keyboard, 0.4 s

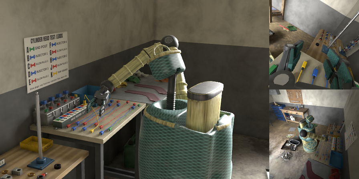R -216 640 1799, -24 35 -90, -97 -17 19, 64. Base. Camera 1561, 1 27 96, 100 -2 0

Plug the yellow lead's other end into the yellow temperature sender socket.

> a4 f34 s20 k3 e5 l8
